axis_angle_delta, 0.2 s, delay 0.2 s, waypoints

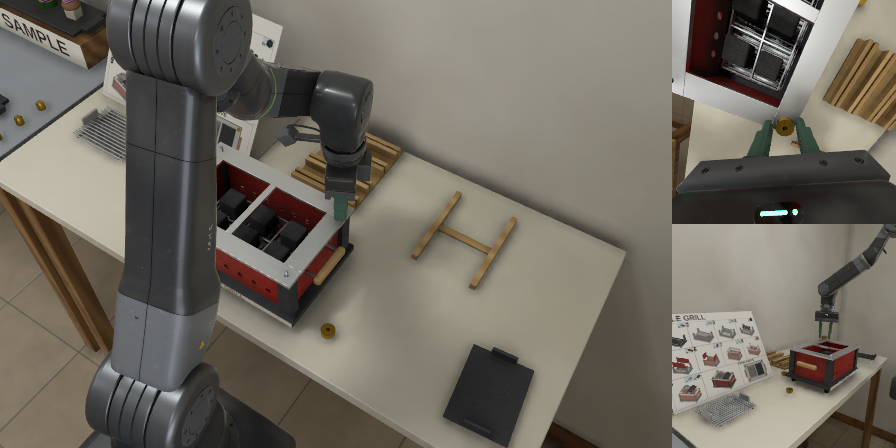R 510 23 156, 0 -1 -100, 88 47 0, 33. Base. Camera -95 -343 984, 53 33 -78, 55 -84 2

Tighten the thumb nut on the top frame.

position: 0.0 0.1 0.0; rotation: 0.01 0.01 1.00 49.4
base: 0.0 0.1 0.0
